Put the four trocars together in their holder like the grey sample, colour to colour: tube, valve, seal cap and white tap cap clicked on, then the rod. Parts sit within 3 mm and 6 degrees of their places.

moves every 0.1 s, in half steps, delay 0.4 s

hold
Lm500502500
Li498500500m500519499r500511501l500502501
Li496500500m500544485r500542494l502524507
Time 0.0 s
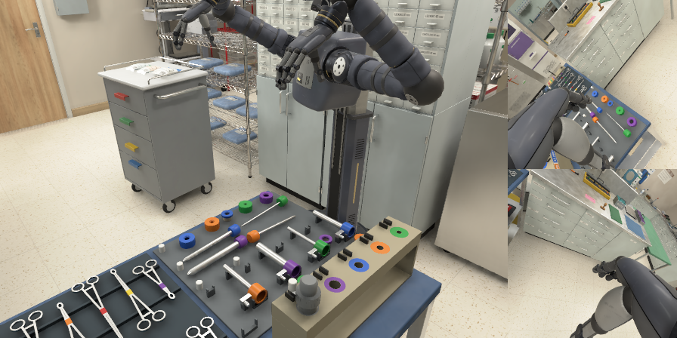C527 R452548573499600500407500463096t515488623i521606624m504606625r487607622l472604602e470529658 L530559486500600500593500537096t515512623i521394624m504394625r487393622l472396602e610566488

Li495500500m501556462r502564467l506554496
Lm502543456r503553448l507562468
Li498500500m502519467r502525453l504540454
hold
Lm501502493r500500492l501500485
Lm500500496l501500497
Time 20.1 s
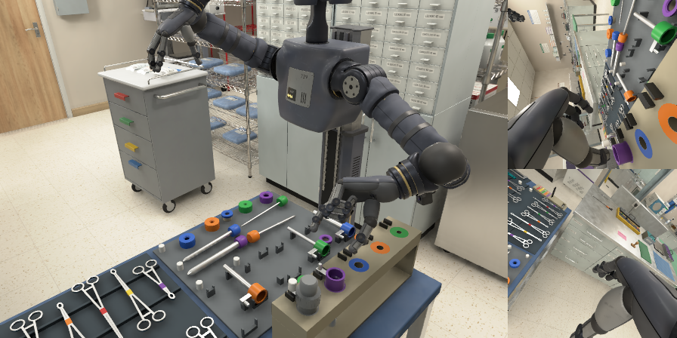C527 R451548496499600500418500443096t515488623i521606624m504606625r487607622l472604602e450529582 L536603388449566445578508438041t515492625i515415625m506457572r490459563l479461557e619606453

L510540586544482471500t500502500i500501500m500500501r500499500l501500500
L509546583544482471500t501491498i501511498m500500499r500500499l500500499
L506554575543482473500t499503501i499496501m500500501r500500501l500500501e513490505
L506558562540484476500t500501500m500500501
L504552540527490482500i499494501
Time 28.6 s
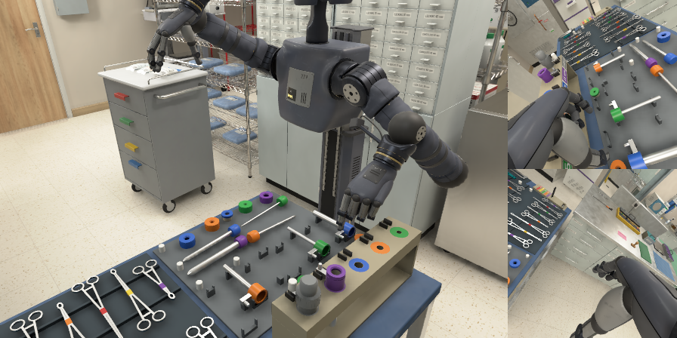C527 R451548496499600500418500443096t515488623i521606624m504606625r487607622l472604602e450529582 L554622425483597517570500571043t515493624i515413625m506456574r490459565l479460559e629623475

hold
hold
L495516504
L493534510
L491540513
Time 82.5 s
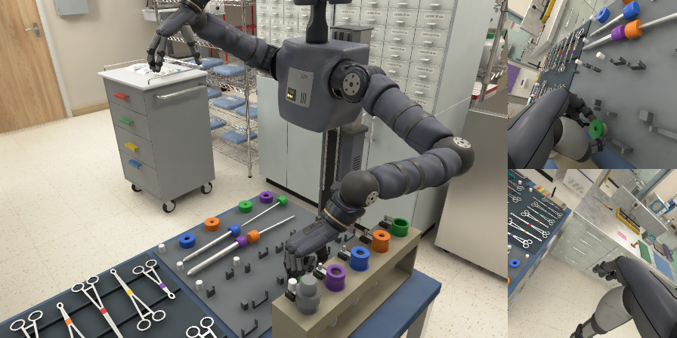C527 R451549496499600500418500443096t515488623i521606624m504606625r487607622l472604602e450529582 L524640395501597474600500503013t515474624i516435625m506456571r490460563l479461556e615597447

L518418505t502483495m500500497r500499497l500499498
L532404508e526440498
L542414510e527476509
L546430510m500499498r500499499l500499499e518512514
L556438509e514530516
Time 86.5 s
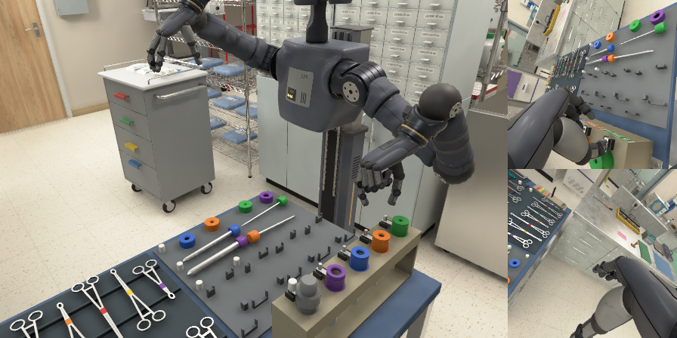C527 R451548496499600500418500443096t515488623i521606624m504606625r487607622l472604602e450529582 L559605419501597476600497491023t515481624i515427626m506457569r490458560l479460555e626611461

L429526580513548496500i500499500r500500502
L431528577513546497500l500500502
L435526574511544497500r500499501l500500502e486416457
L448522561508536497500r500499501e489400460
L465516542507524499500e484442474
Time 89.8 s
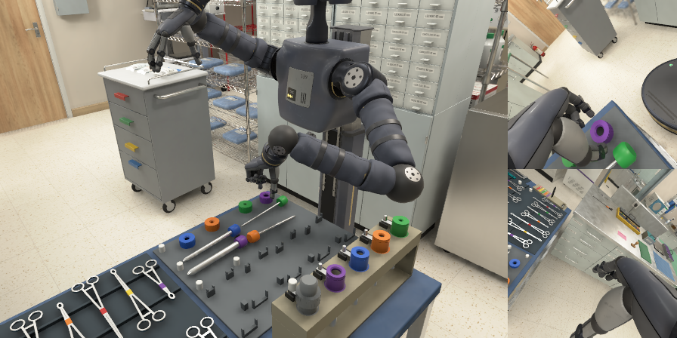C527 R451549496499600500418500443096t515488623i521606624m504606625r487607622l472604602e450529582 L507639481501600500552499415030t515484624i515422626m506456574r490460566l478460559e590615448

Lt500496500i500506500
L500500500t500496500i500506500
Li500506500
Lt501496500i501505499
Lt501487498i502513497m500500497r500500497l501500498
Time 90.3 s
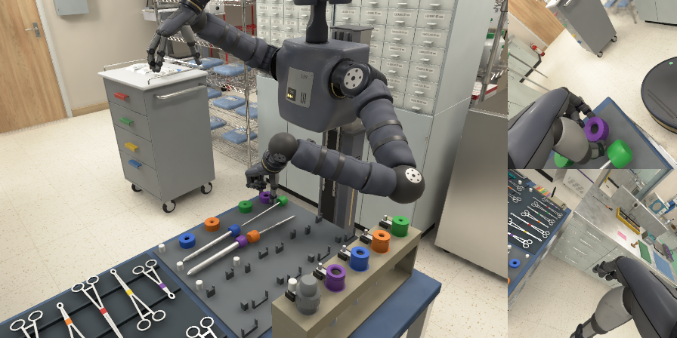C527 R451549496499600500418500443096t515488623i521606624m504606625r487607622l472604602e450529582 L507641481501600500552500415022t515480624i515428626m506456574r490460566l478460559e591616448

Lt502479495i503520494
Lt502478494i503520493m500500497r500500497l501500497
Lt502477494i503522493m500500497r500500497
Lm500500497r500500497l500500498
Lm500500497r500500497l500500498
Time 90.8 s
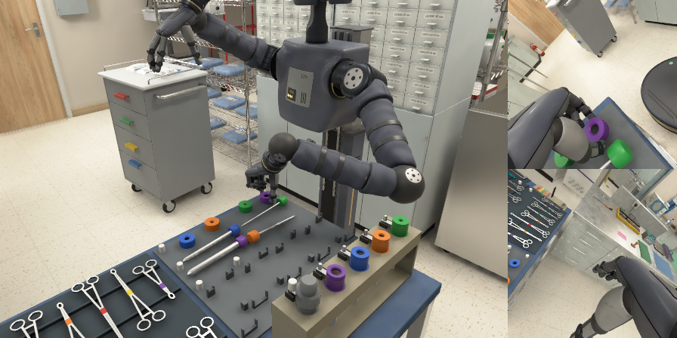C527 R451549496499600500418500443096t515488623i521606624m504606625r487607622l472604602e450529582 L507641481501600500552499415020t515478625i515431626m507456572r490460564l479460558e591616448

L500496500m500500497r500500497l500500498
L502476492
L505454478m500500497r500499497l500499498
L513444444500498500500
L522442410500490500500t503477494m500500497l500499498
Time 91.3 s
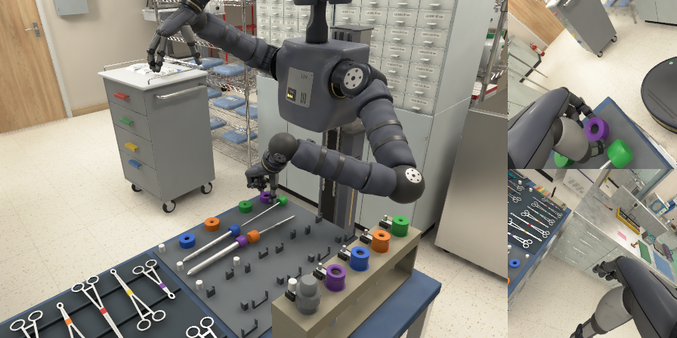C527 R451549496499600500418500443096t515488623i521606624m504606625r487607622l472604602e450529582 L507641481501600500552499415019t515478624i516431625m507456568r490460560l479460555e591615448

L527446392500474500500
L526452389500458500500m500499498r500499499l500499498
L526456394500450500500
L525458396500448500500
L523462399500446500500r499499499
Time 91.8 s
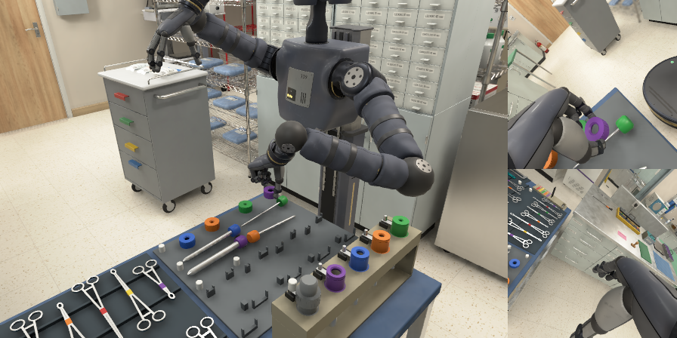C527 R451549496499600500418500443096t515488623i521606624m504606625r487607622l472604602e450529583 L511627463500600500561500420019t515478624i516431625m507456564r490459557l478459552e596606444

L522464401500446500500
L524466402498446499500
L524466402498446499500
L523466399500446500500
L524466397500448500500
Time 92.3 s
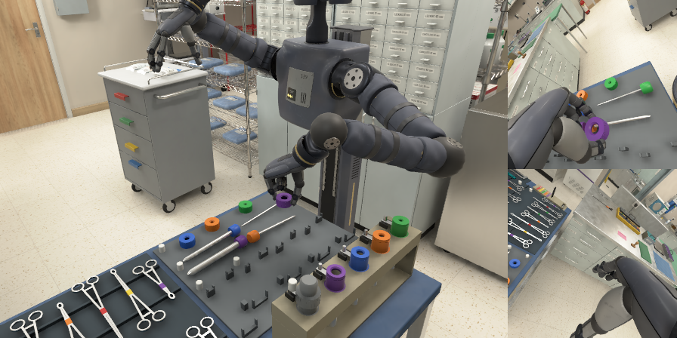C527 R451549496499600500418500443096t515488623i521606624m504606625r487607622l472604602e450529583 L518616434500600501591500459019t515478624i516431625m507455563r490458556l478458551e609593443

L524468393498448499500
L525470387498448499500
L526472385498454499500
L527474383498462499500
L525480387498478499500
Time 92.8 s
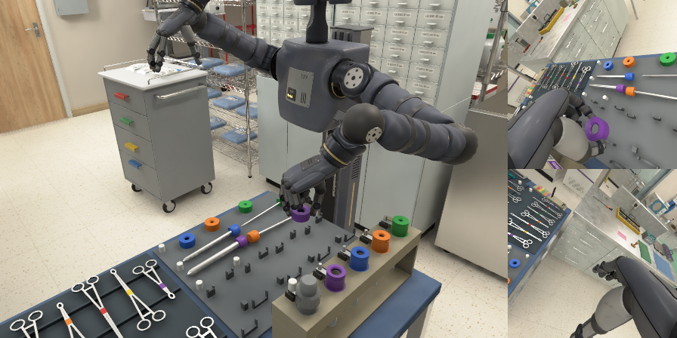C527 R451548496499600500418500443096t515488623i521606624m504606625r487607622l472604602e450529582 L525606405500600501600500510019t515478624i516431625m507455563r490458556l478458551e612586443

L522490397
L515508427
L509520457
L503514481
hold
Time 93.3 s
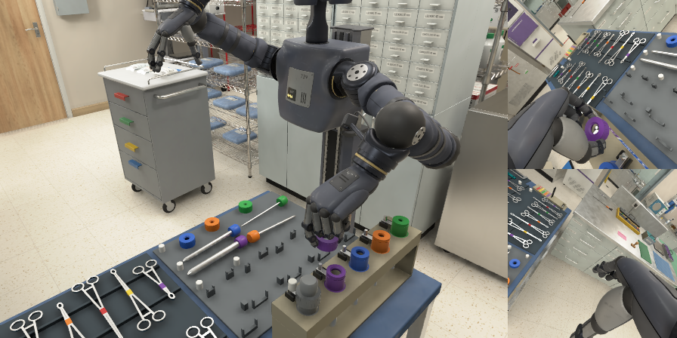C527 R451548496499600500418499443096t515488623i521606624m504606625r487607622l472604602e450529582 L532600374500600501593500537019t515478624i516431625m507455563r490458556l478458551e597586438

hold
hold
hold
hold
L500506500501500498500t504477494i502521494r500499500
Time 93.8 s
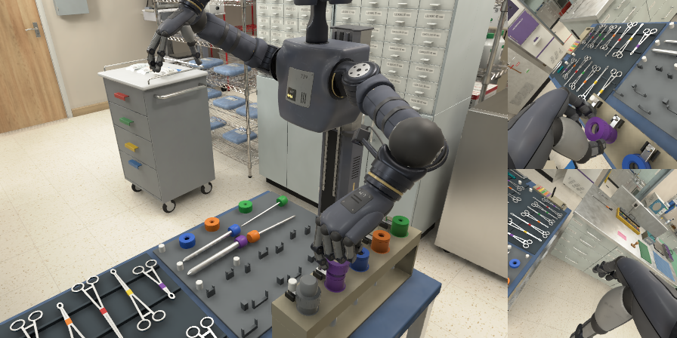C527 R451548496499600500418499443096t515488623i521606624m504606625r487607622l472604602e450529582 L533603368500600500593500537019t515478624i516431625m507455563r490458556l478458551e592586437

L499512497
L498514499
L500514500
L502514501
L500512500
L500510500
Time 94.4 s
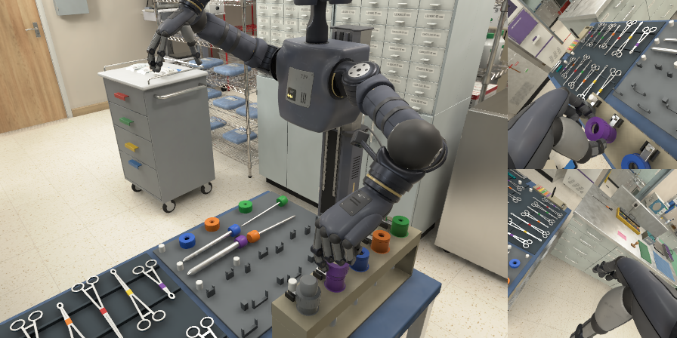C527 R451549496499600500418500443096t515488623i521606624m504606625r487607622l472604602e450529582 L533605368501600501593499537019t517478624i515431625m507455563r490457556l478458551e592586437

L500508500t500483496i502517496
Lt500494499i501506499
L500500500t500501500i500499500
L500500500t500502500i500498500
L500498500t500503500i500497500
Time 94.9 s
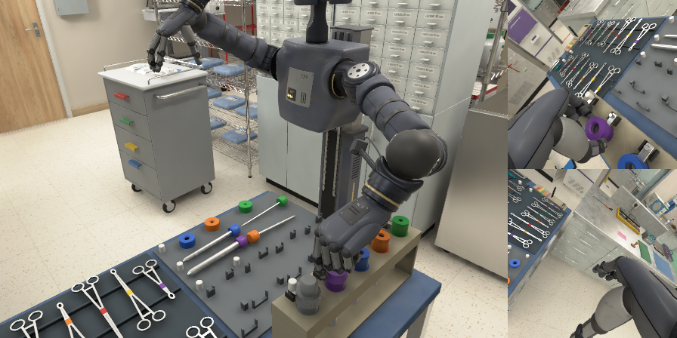C527 R451548496499600500418500443096t515488623i521606624m504606625r487607622l472604602e450529582 L533608368501600501593499537019t517478624i515431625m507455563r490457556l478458551e593588437

L500490500t500504500i500496500
L500480500t499504500i500495500m500501505r500502503l500502504
L499478502t499502500m500502507r500502506l500501503
L499482502t498494500i501506500m500501511r500502510l501502509
L499486502t499487500i501513500
L502490501t499487500i501513500l501501505
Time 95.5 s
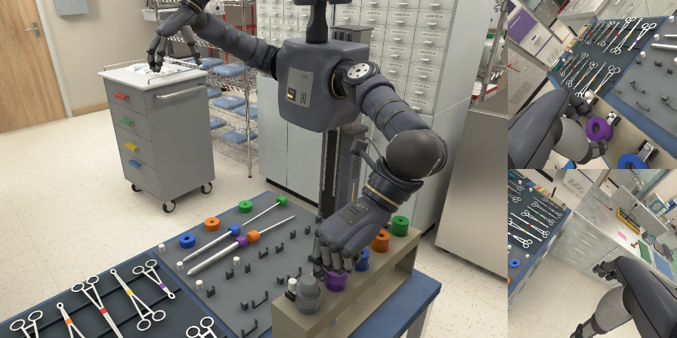C527 R451549496499600500418500443096t515488623i521606624m504606625r487607622l472604602e450529582 L533607368501600501593499537026t517482625i514426626m507455563r490457556l478458551e592587437

Lt500497499i500504499r500500501
L502498501499500502500t500490497i501510497m500500498r500500498l500500499
L499500502t500500499i500502500m499500500r500501500l501500500
L499502502t500492498i501509498m500500499r500500499l500500499
Lt501488497i502513496m500500497r500500497l500500497
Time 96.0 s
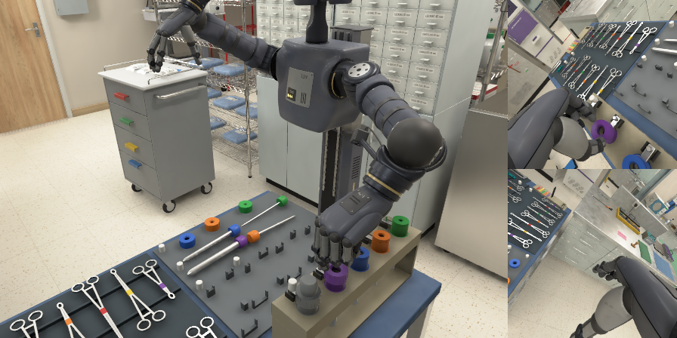C527 R451549496499600500418500443096t515488623i521606624m504606625r487607622l472604602e450529582 L533603368501600501593499537010t515472625i515436626m507457574r490459566l479461560e592586437

Lt502482495i503518493l501500497
Lt500506502i499494502m500500502r500500501l500500501
Lt499508503i498488504m500500502r500500502l500500502
L502502501
L502506501m500500501r500500501l500500501
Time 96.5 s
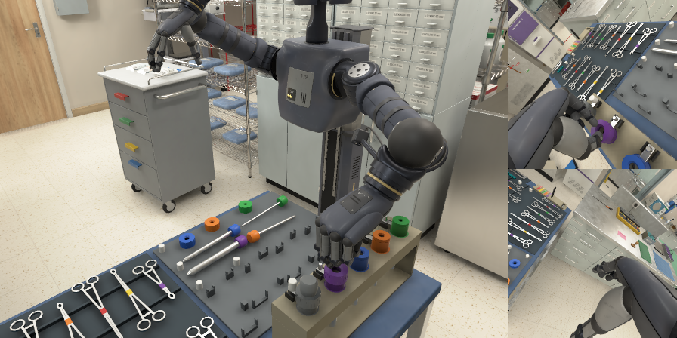C527 R451549496499600500418500443096t515488623i521606624m504606625r487607622l472604602e450529582 L533603368500600500593500537000t516462621i517448622m507457572r490460564l478461557e592586437

L500510500r500500501
L499514502
L500522500
L500530500i500499500
L498536499501500498500
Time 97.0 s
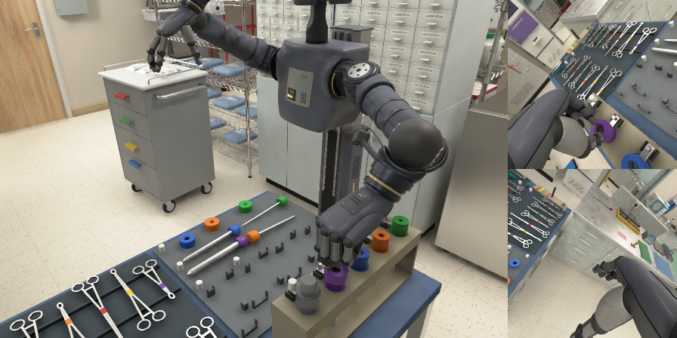C527 R451549496499600500418500443096t515488623i521606624m504606625r487607622l472604602e450529582 L533604368500600500593500537006t515468624i515438626m507457574r490460565l478461559e593586437

hold
Lt501501501
hold
Lt502501501
L497536496
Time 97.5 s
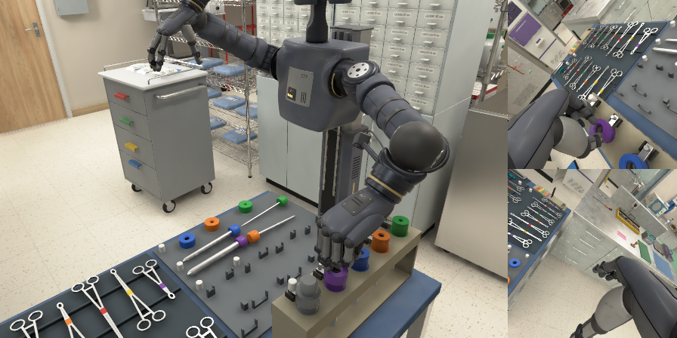C527 R451548497499600500418499443096t515488623i521606624m504606625r487607622l472604602e450529582 L534605369498600498593502537006t514468624i515438625m507457574r490460566l478461559e594587437

hold
L497532496
L497514496
L494494499t503502500
L480478512
L463468533t500504500i499496500
L437484557t499512500i500488500
L417508574t499514500i500485500
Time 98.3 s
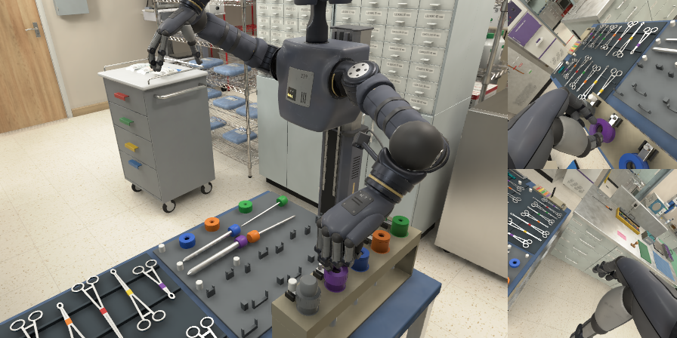C527 R451548496499600500418499443096t515488623i521606624m504606625r487607622l472604602e450529583 L533605368500600499593501537006t515469625i515438625m507457574r490460566l478461559e593587437

L409526577t499511500e489524503
L407532576
L409532577
L408534578
L408534578
